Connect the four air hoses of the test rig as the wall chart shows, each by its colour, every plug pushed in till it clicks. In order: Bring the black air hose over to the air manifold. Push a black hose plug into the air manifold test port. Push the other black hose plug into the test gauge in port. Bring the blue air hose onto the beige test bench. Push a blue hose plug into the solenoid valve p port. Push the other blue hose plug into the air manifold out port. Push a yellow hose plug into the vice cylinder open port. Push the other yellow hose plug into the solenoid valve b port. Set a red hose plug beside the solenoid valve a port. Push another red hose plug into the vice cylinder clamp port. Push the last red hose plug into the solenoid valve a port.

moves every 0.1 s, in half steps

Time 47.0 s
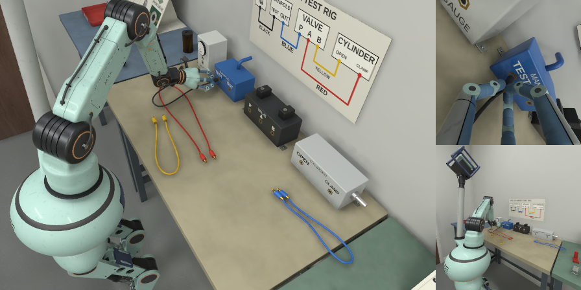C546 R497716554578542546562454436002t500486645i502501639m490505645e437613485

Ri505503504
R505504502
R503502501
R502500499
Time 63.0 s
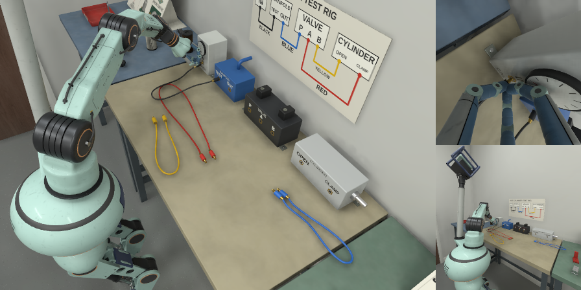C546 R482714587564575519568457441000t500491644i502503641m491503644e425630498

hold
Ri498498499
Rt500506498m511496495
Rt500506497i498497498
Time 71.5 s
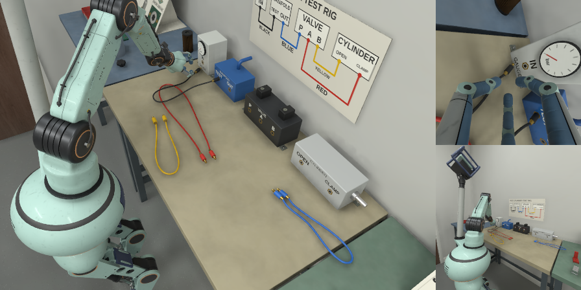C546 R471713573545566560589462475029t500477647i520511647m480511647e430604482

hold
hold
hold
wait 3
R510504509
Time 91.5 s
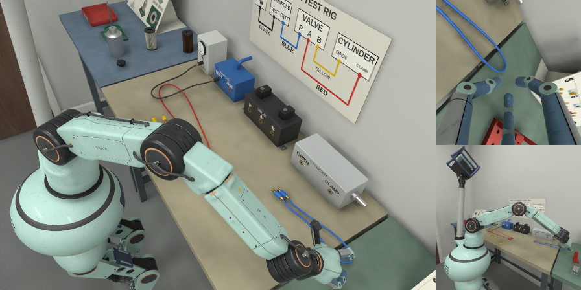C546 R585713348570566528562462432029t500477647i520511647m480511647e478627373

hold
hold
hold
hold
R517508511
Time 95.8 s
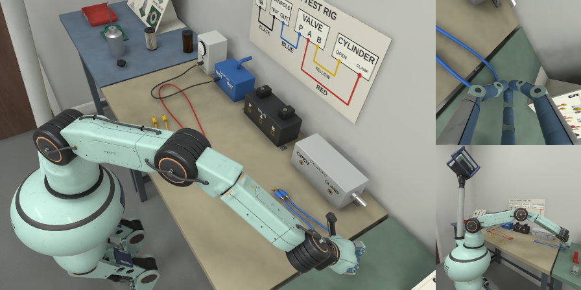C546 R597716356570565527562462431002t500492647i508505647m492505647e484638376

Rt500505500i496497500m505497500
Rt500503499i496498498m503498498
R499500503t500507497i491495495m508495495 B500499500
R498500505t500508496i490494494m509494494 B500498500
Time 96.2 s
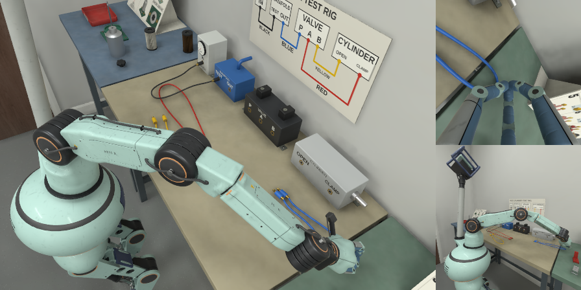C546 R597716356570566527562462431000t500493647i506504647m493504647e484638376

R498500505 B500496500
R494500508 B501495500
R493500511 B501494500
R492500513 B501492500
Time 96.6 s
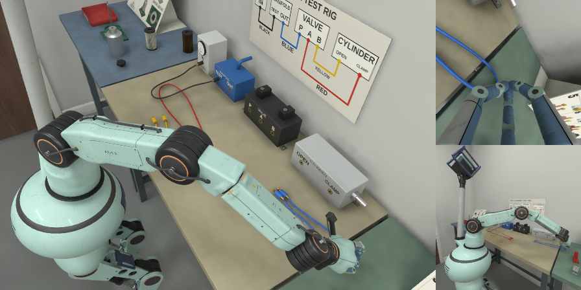C546 R597716356571565527562462431000t500493647i506504647m494504647e484635376

R491500516 B501490500
R491500516 B501489500
R488502519 B501489500
R486500522 B501488500
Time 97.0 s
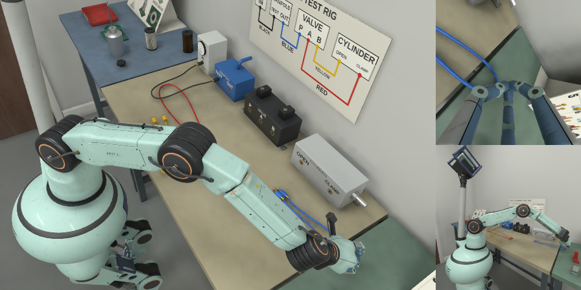C546 R597716356571565527562462431000t500493647i506504647m494504647e486631374

R485500524 B501487500
R487502524 B501486500
R486502526 B501485500
R484500527 B502484500
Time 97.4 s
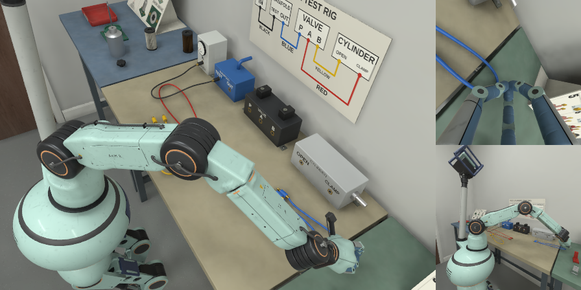C546 R597716356571565527562462431000t500493647i506504647m494504647e488626372

R484500527 B502484500
R484500527 B502484500
R483500529 B501484500
R483500529 B501483500
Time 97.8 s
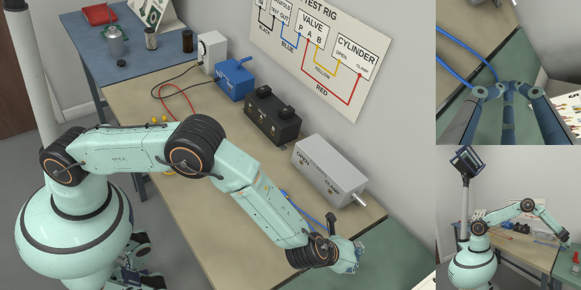C546 R597716356571565527562462431000t500493647i506504647m494504647e491621369

R483500529 B502483500
R484502527 B502484500
R484500527 B502485500
R484500527 B501485500
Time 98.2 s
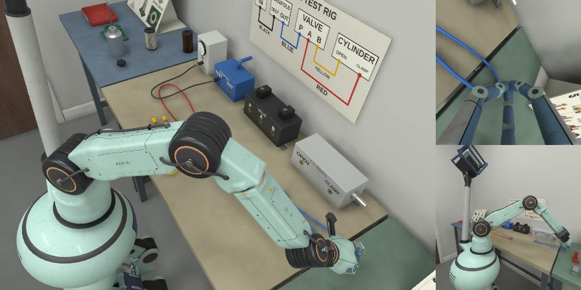C546 R597716356571565527562462431000t500493647i506504647m494504647e494617366

R484500527 B501485500
R485502524 B501486500
R486500522 B502487500
R488498521 B502488500
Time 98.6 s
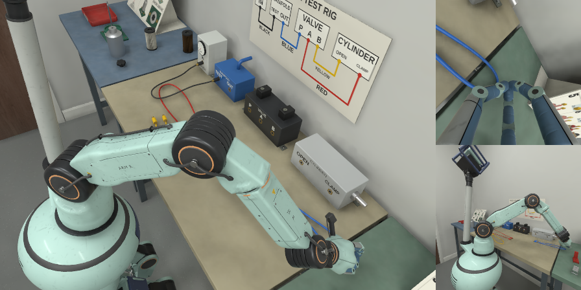C546 R597716356571565527562462431000t500493647i506504647m494504647e496613364

R490500520 B501489501
R491502516 B501491501
R489500512 B501492500
R494498513 B500493499
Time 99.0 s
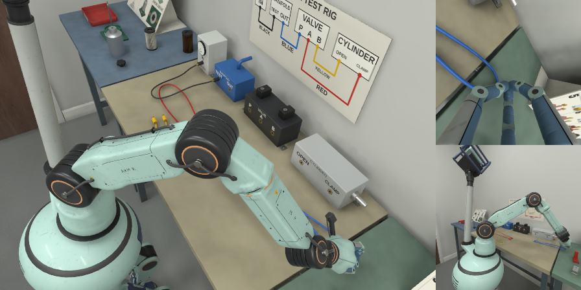C546 R597716356571565527562462431000t500493647i506504647m494504647e497612362

R495500510 B500494500
R494500506 B500496500
B501498500
R499500504
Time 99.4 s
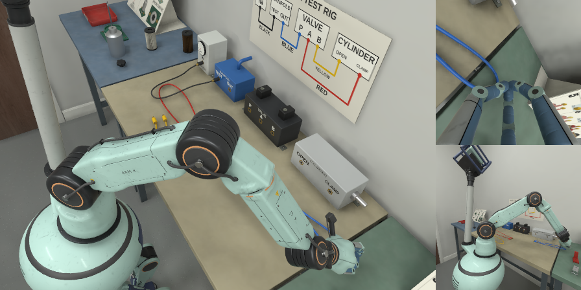C546 R597716356571565527562462431000t500493647i506504647m494504647e498611361

hold
hold
hold
R500498500494502500500t500506497i492495495m507496496
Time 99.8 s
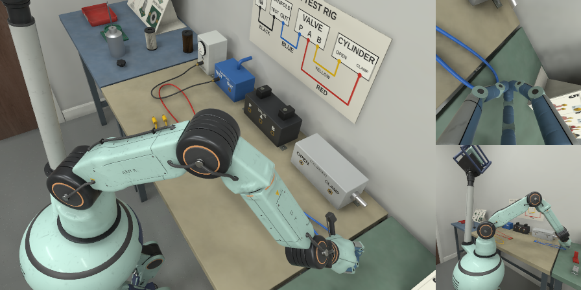C546 R597716356571566527562462431000t500493647i506504647m494504647e498611361

R501494502485502499500t500498499i499499498m501500498
R499492504477504500500t500489499i509505499m491505499
R497492503471506502500t500486500i513507500m487507500
R495492504468504505500t500487500i512507500
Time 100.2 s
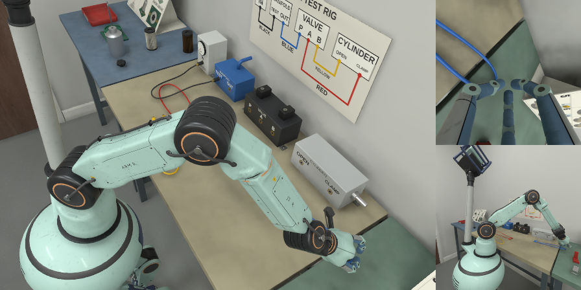C546 R597714356571569512560450438018t500482647i514508646m485508646e496607366

R495490504465504508500
R495492504465504510500
R494494506467502514500
R491496505468502517500
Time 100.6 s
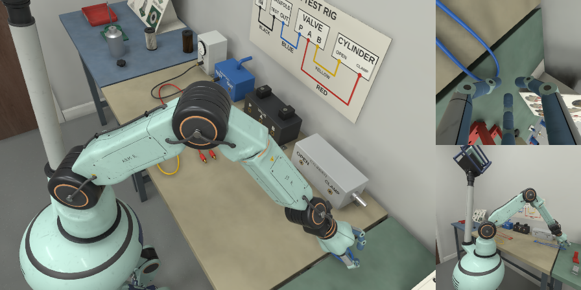C546 R595713356565576493564441452029t500477646i519511646m480511647e495604373

R493494505469502519500
R492494507472500522500
R490498508476498529500
R489500506481498532500
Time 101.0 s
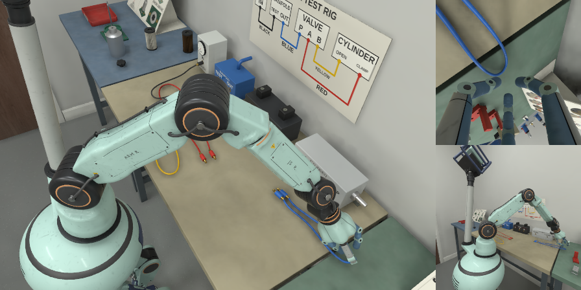C546 R593712357550583477575445464029t500477646i519511646m480511647e495603379

R489502506484496533500
R491502503491494535500
R491504503497494535500
R492504503504492535500
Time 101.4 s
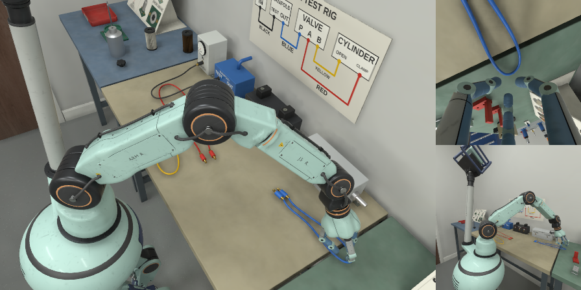C546 R590713358528592474589464470029t500477646i519511646m480511647e498608380

R494504502509490533500
R496504501515488531500
R496506499518486528500
R497506499521486523500
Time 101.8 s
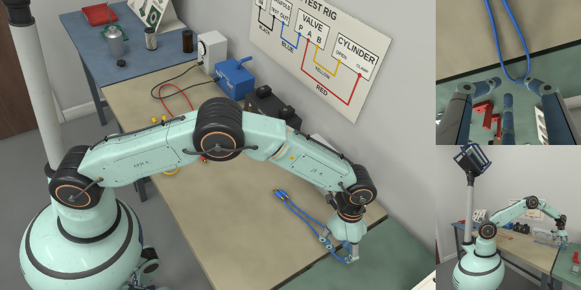C546 R588714358509599487596488476029t500477646i519511646m480511647e503616376

R499504498521486518500
R499504498517488513500
R499502498513492508500
R501500497508496504500
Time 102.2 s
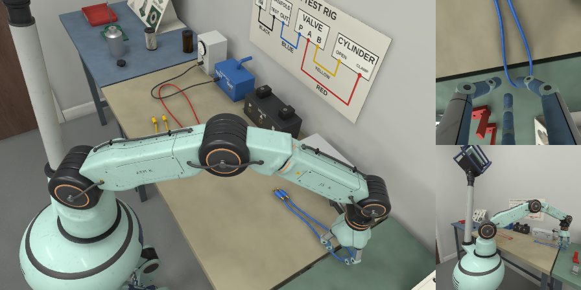C546 R588715358501600499599499483029t500477646i519511646m480511647e506623372

R502502499504498501500
R500502500
hold
hold
hold
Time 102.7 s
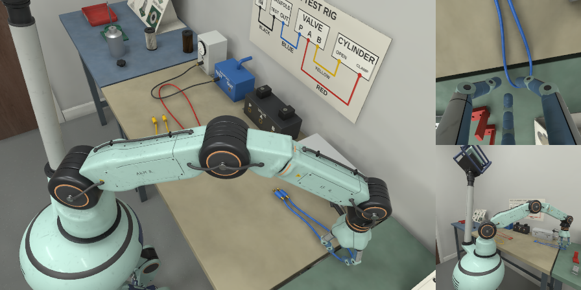C546 R588715358501600500599499484029t500477646i519511646m480511647e506624371

R505514490500498500500
R511528482501496502500
R512542481501496502500
R509546489500496500500
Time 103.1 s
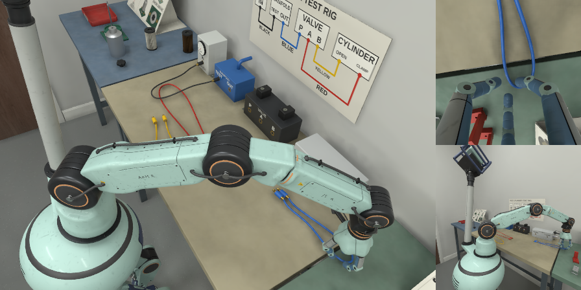C546 R590720355499600501599501486029t500477646i519511646m480511647e509630369

R504542494
R501532497
R500520500
R498520501500500500500t500504500i496498500m504499500
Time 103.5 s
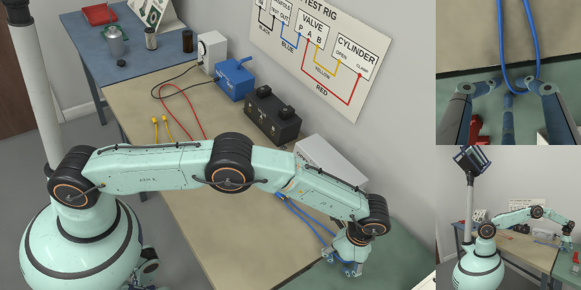C546 R590725355500600500599500487028t500478646i519511646m481511646e510633369

Rt500503501m503498501
R500518500t500503501
R500510500t500503501i497498501m503498501
R501502502t500504500i496498500m504498500
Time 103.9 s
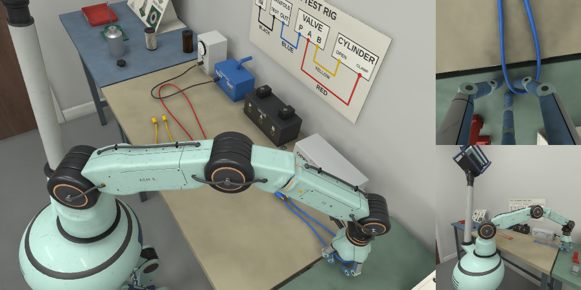C546 R590725355500600500599500487022t500480646i516510646m484510646e510633369

R499488503t500505500i496497500m504497500
R497476503t500505500i495497500m505497500
R499476503t500505500i496497500m504497500
R501488502t500505500i495497500m505497500
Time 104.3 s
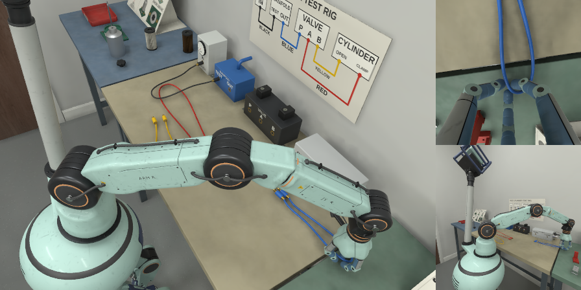C546 R590722355500600500599500487011t500486647i512507647m488507647e509630369

Rt500505500i495497500m505497500
R500500500t500506499i494497499m506497499
Rt500507499i493496499m507496499
Rt500505498i494496497m506497497
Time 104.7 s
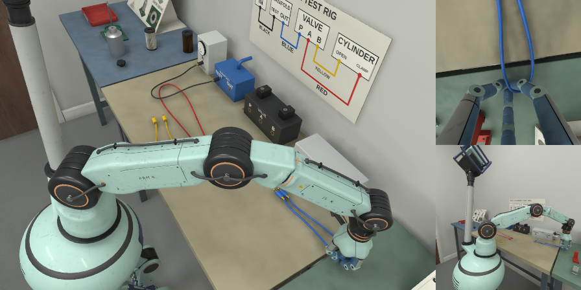C546 R590721355500600500599500487008t500488648i510506649m489506649e509630369

Rt500510495i489493493m512493493
Rt500515493i483489489m518490489
Rt500516492i481488488m520489488
hold
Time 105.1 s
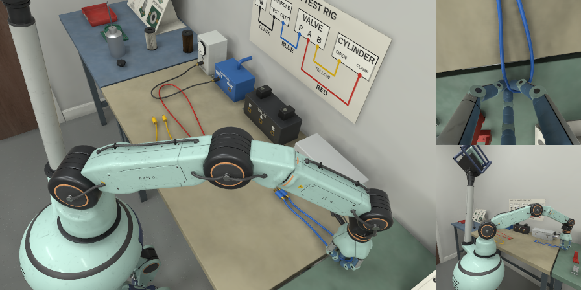C546 R590721355500600500599500487005t500490648i509506648m490505648e509630369

hold
hold
R494474508496502495500
R489448517490506489500
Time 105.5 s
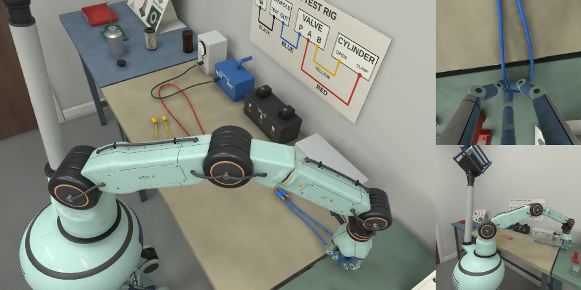C546 R590721355500600500599500487005t500490648i509505648m490505648e508627370

R484434522488508485500
R484436522491508486500
R484432522491510486500
R482422527490510482500
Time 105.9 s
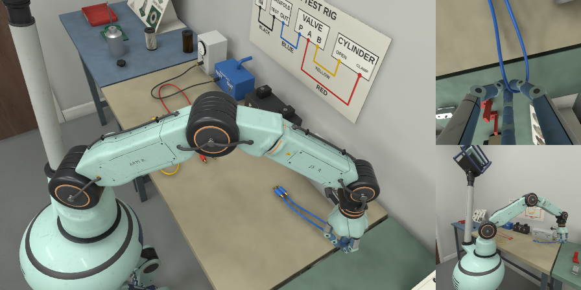C546 R587705360513599491597486480005t500490648i509505648m490505648e499609376

R476412534489512481500
R473406537489514481500
R471404540493516479500
R470406542495516480500
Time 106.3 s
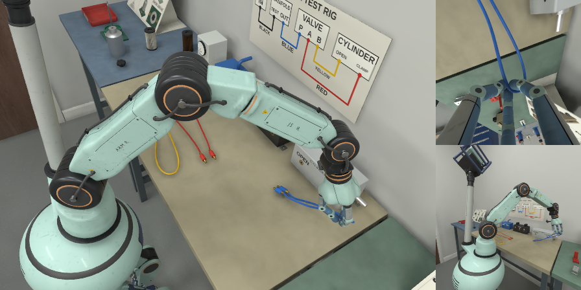C546 R582684368527594482591469472004t500490648i509505648m491505648e484592383

R468408543495516480500
R469410545497516480500
R466410548502516480500
R464412549502516482500
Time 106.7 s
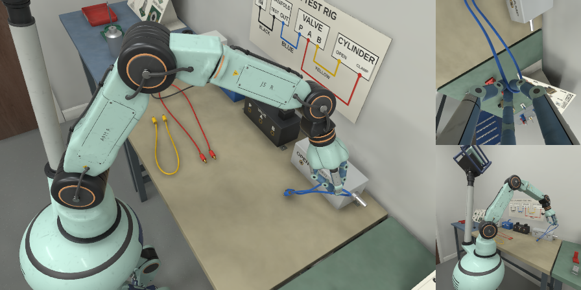C546 R575664378539589476581454463004t500490648i509505648m491505648e468580387

R468418547503516484500
R470428542506514485500
R473436537506512487500
R475446532505510490500
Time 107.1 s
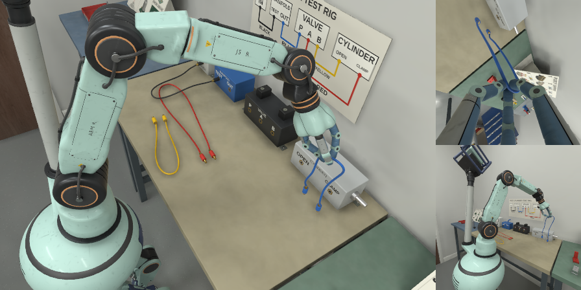C546 R568647387547584474570447453004t500490648i509505648m491505648e455574389

R482456527504508492500
R484464522504506492500
R489472517502504495500
R491480511503504497500
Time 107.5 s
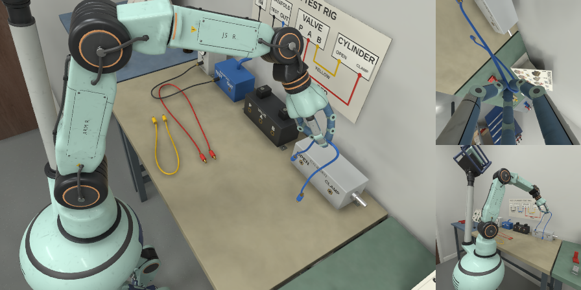C546 R565639392550582474565444448004t500490648i509505648m491505648e450572389

hold
hold
hold
hold
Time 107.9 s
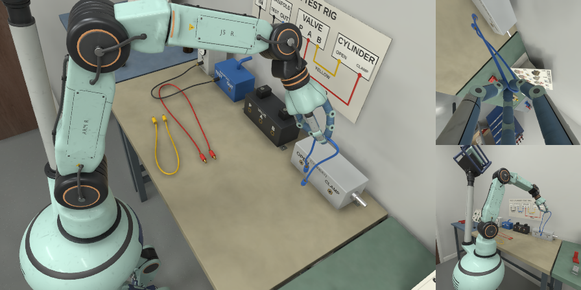C546 R564638393551582474564444447004t500490648i509505648m491505648e449572389

R500498500
hold
hold
hold
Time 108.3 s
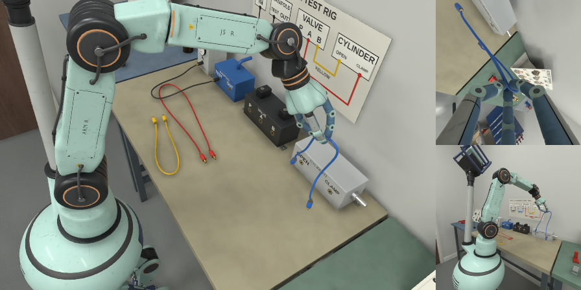C546 R564638393551582474564444447004t500490648i509505648m491505648e449572389

hold
hold
hold
hold
